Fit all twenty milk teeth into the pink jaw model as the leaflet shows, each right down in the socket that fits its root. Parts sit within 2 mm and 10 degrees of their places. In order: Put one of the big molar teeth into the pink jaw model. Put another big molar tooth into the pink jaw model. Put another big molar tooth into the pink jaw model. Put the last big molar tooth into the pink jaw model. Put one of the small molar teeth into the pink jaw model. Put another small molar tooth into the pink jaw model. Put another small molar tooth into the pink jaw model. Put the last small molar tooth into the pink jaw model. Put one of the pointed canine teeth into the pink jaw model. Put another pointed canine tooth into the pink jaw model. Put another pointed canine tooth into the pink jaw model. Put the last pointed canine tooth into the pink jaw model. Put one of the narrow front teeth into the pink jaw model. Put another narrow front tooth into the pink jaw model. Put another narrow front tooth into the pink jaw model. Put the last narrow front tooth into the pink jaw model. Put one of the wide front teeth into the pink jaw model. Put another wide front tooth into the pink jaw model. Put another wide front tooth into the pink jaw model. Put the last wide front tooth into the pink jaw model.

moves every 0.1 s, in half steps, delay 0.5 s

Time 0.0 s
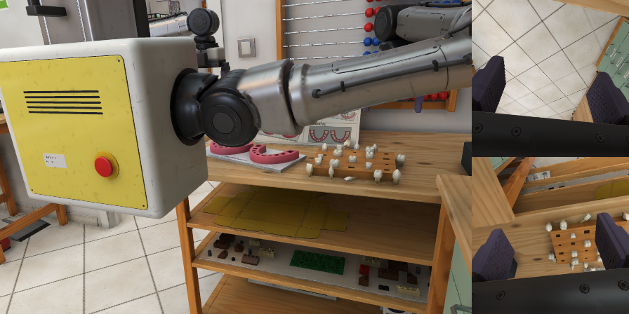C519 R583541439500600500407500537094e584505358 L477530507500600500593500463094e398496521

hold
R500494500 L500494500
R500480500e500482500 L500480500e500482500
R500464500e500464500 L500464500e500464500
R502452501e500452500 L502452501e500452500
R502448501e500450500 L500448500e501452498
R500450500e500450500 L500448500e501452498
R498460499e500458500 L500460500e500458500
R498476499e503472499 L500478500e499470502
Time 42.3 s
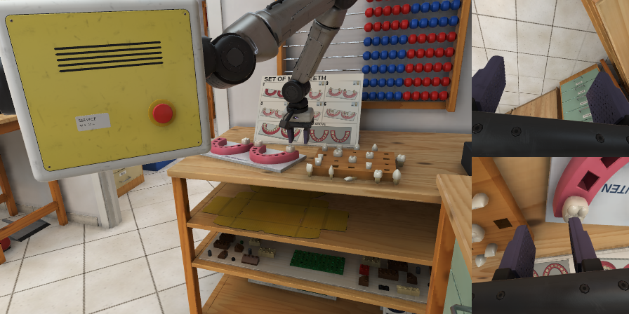C519 R550583529505599517405499530041e563465485 L398515512500600500593500536094e330480469

R555508489492416494500
R560516485490408493500
R562522486491408492500
R558526488493414493500
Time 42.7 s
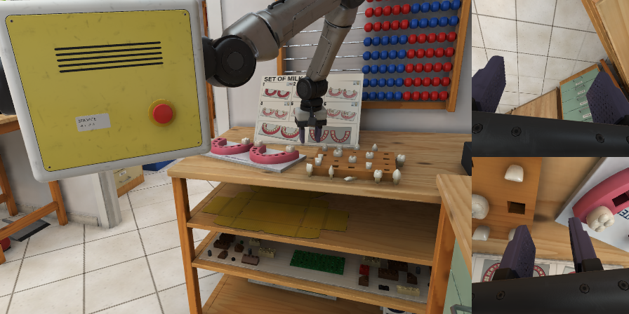C519 R558582527498599512401499487041e572471475 L398515512500600500593500536094e330480469

R544522491497432493500
R529516493499454494500
R517508497499476497500
hold
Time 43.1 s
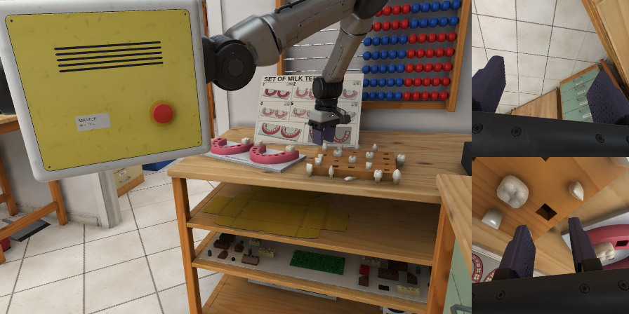C519 R570585524496600503426500433041e577478469 L398515512500600500593500536094e330480469

hold
hold
R501510498499502497500
R502522497
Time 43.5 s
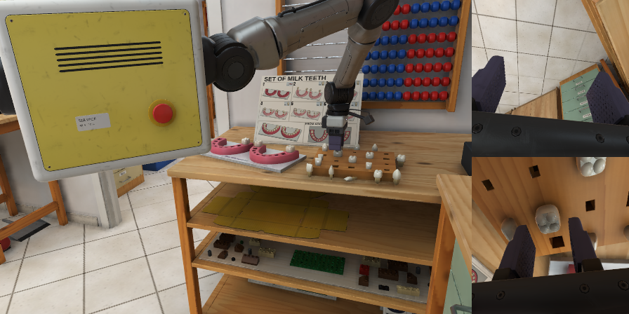C519 R579589522500600500461500408041e578481468 L398515512500600500593500536094e330480469

R501526498
R501522498
R500516500
R500510500
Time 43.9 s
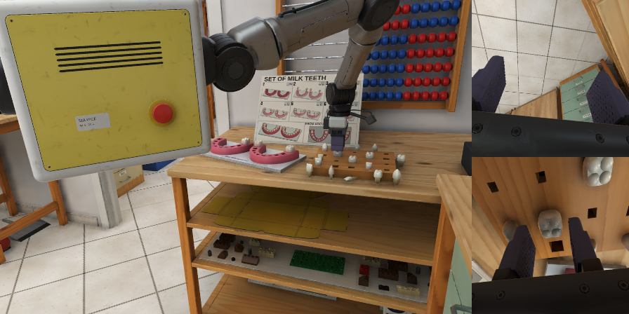C519 R579589522500600500463500407041e578482468 L398515512500600500593500536094e330480469

hold
R500502500
R500502500500500500478
hold
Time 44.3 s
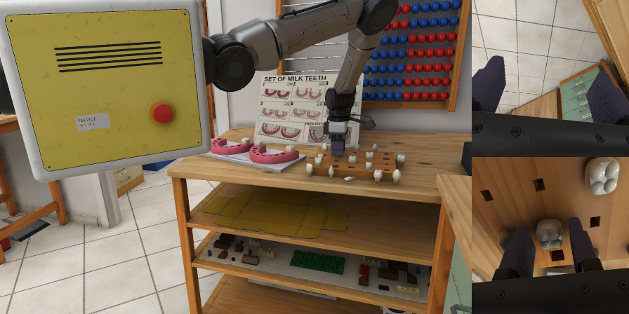C519 R579594522501600500462500408041e579485470 L398515512500600500593500536094e330480469

hold
hold
hold
hold
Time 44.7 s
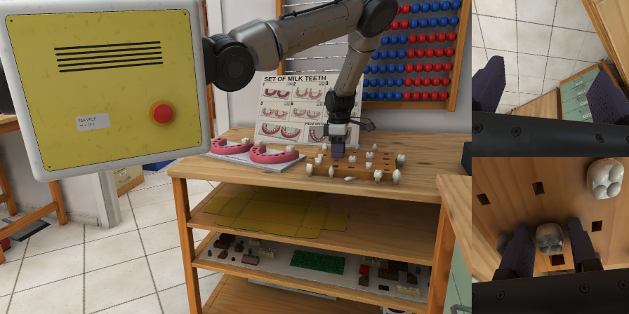C519 R579595522501600500462500408041e579486470 L398515512500600500593500536094e330480469

hold
R500500500500500500492
hold
hold
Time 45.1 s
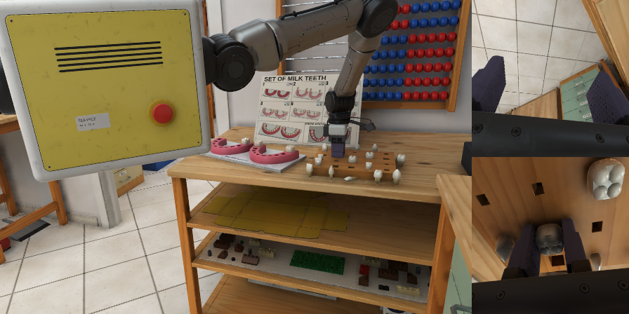C519 R579595522501600500462500408026e579486470 L398515512500600500593500536094e330480469

R500478500
R500452500
R499422502
R491408506500496500500
R467422521500488500500e487456487
R440452537499478502500e489484509
R409480555499466502500e496518531
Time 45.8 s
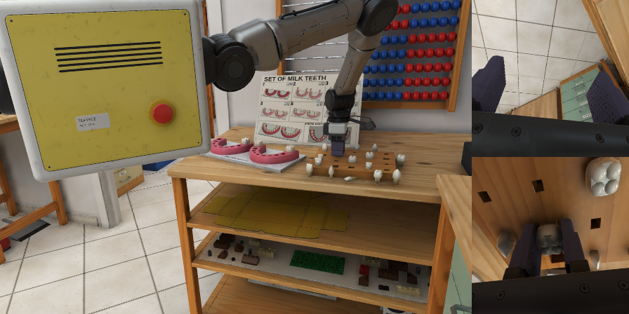C519 R579590522501600500462500408026e578482469 L398515512500600500593500536094e330480469

R391494567500458500500
R381500572500456500500
R379502574500456500500
R392500565502460501500
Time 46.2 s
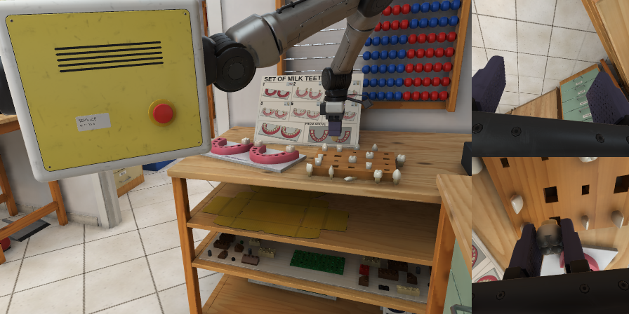C519 R573575526501600500470500405026e576474466 L398515512500600500593500536094e330480469

R408500556502464501500
R417500553502468501500e489682536
R416502555500468500500e461696544
R407500558502466501500
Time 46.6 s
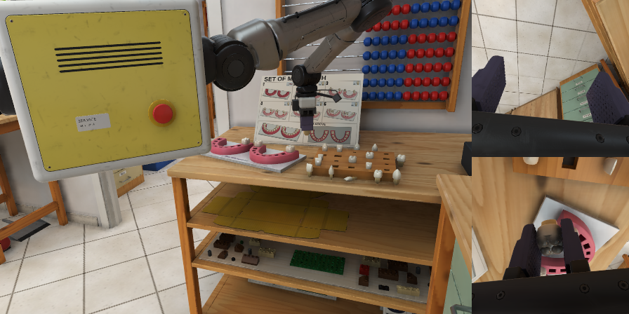C519 R549574541501600499500499400026e577488476 L398515512500600500593500536094e330480469

R397500562502462501500
R387502569500458500500
R379500574501456498500e391560593
R376500576501454498500e388534589
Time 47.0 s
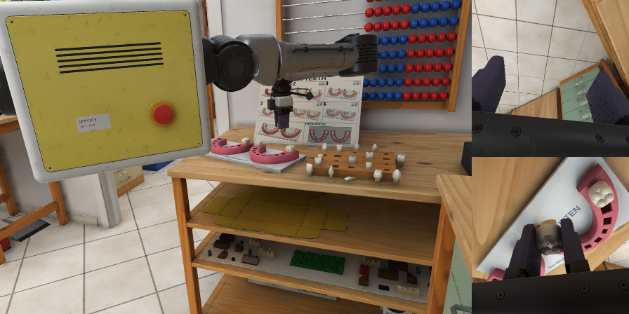C519 R531574552500600500525500403026e575523484 L398515512500600500593500536094e330480469

R378508575502454501500
R379522574502454501500
R391536567502460501500
R410544553502466501500
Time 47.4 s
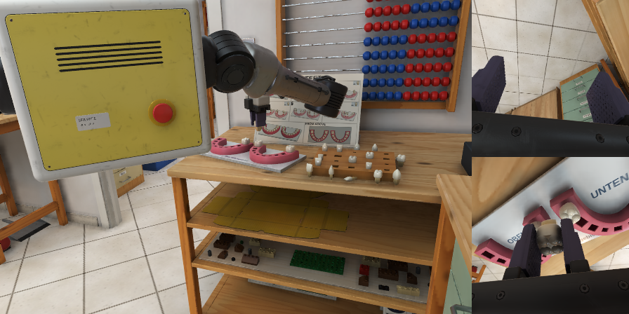C519 R509575567500600500552500414026e555544501 L398515512500600500593500536094e330480469

R440540537502476501500
R471532519502488501500
R492518509
R502510501500500500500
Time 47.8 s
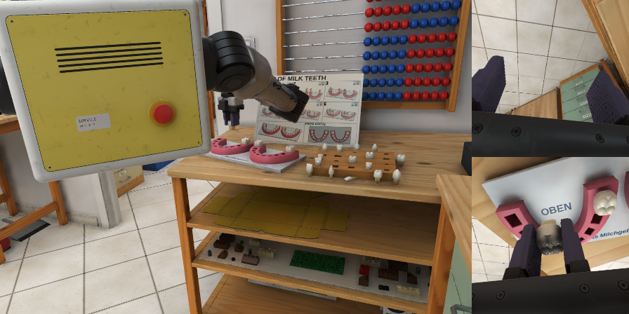C519 R484578582500600500576500435026e531547517 L398515512500600500593500536094e330480469

hold
hold
R500500500
R500506500
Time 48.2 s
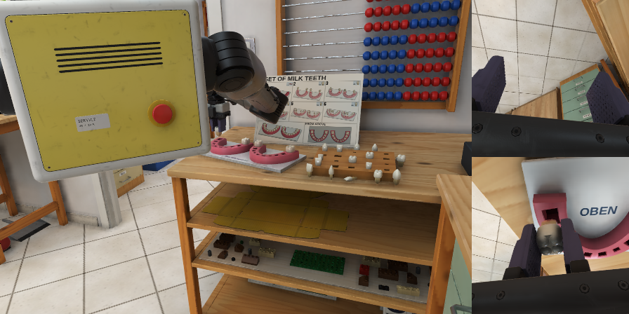C519 R476585587500600500583501444026e522548520 L398515512500600500593500536094e330480469

R501514498
R501522498
R501526498
R500524500
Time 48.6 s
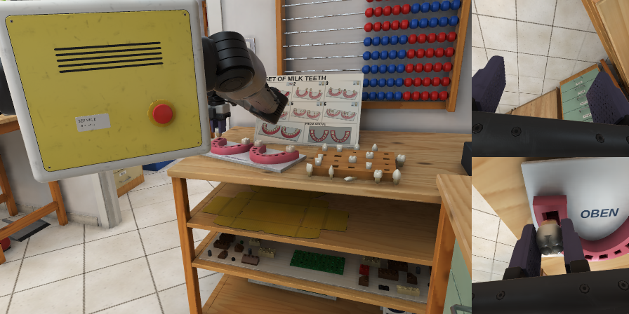C519 R476585587500600500583500444026e522548520 L398515512500600500593500536094e330480469

R500520500
R500512500
R500506500
hold
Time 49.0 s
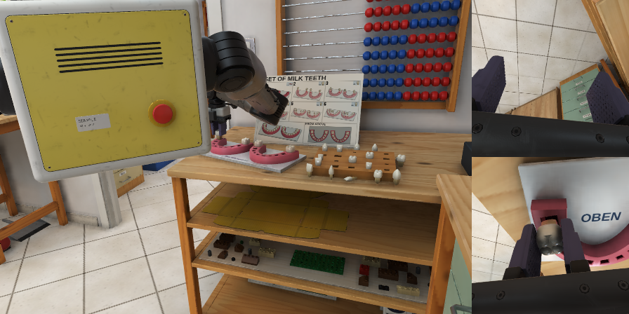C519 R476589587500600500583500444026e522550519 L398515512500600500593500536094e330480469

hold
R500500500500500500510
hold
hold
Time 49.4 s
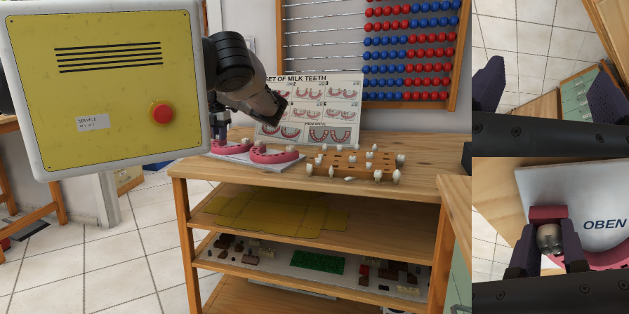C519 R476592587500600500583500444026e521551519 L398515512500600500593500536094e330480469

hold
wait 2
R500488500
R500468500
R500456500
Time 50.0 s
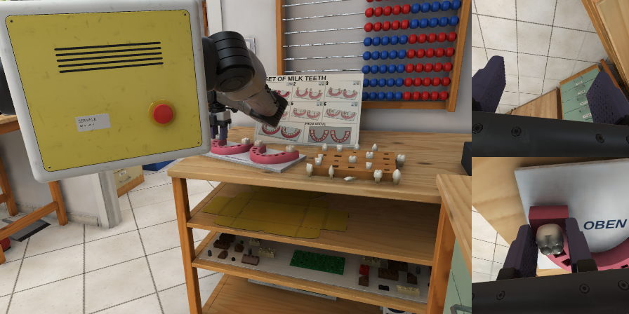C519 R476592587500600500583500444036e521551519 L398515512500600500593500536094e330480469

R499460502
R508474496498502499500
R520490484498508499500
R546500466500516500500
R577502445500526500500
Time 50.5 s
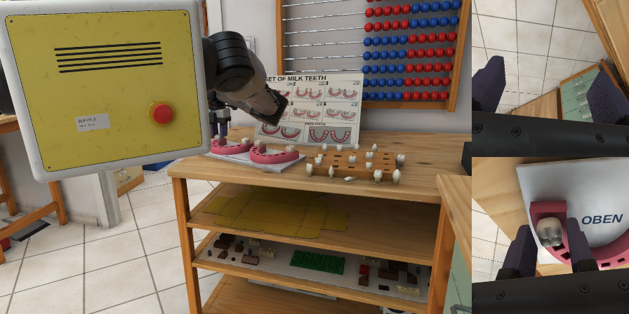C519 R476587587500600501583501444036e522549520 L398515512500600500593500536094e330480469

R602500429500536500500
R613500419500540500500
R618500415499542502500
R621502412499544502500
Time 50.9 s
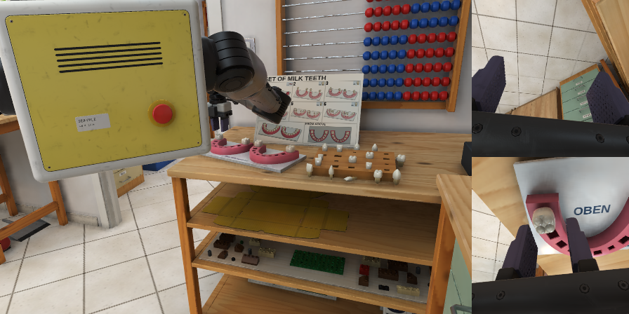C519 R480583584500600500580500439036e527549518 L398515513500600500593500536094e330480469

R622502413497544501500
R618500415498542499500
R611500422500538500500
R597498430500534500500
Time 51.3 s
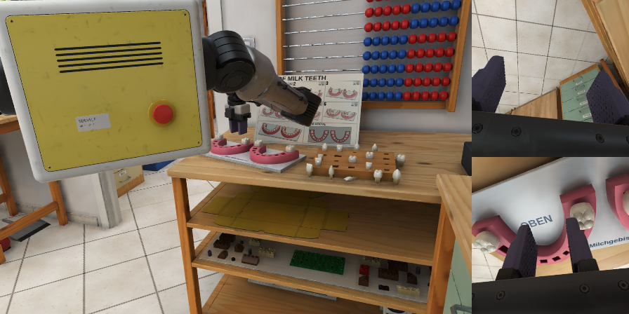C519 R502583568500600501560501420036e551547503 L398515512500600500593500536094e330480469

R588498436497532501500e532306466
R592498434499534502500e505308474
R607500425499540502500e490328467
R621498415500544500500
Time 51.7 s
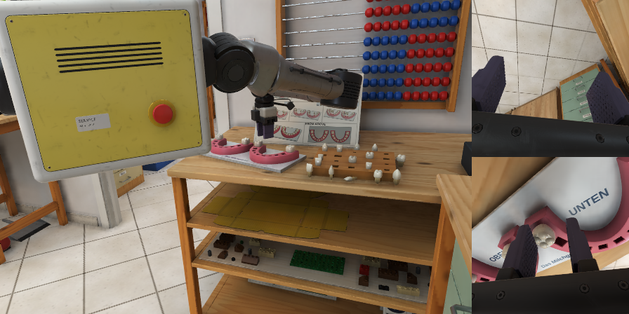C519 R526584550500600501534501406036e574527484 L398515512500600500593500536094e330480469

R623502411500544500500
R621504412500542500500
R618512415500542500500
R604520425498538499500
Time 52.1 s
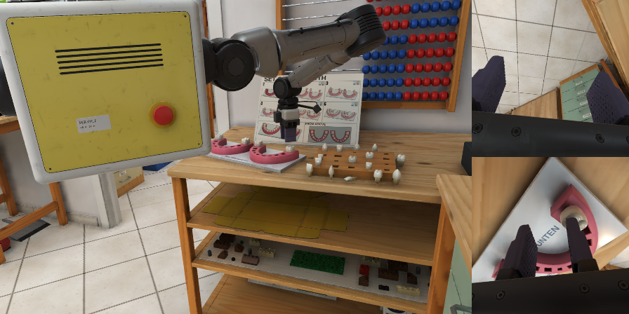C519 R546583535500600500509500400036e577489477 L398515513500600500593500536094e330480469

R586524439498530499500
R556522458500520500500
R529516478500510500500
R510510492
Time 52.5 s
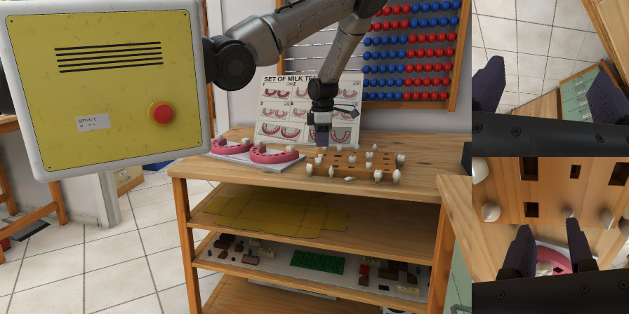C519 R571585517500600501478501402036e575473468 L398515512500600500593500536094e330480469

hold
hold
R500502500
R500510500
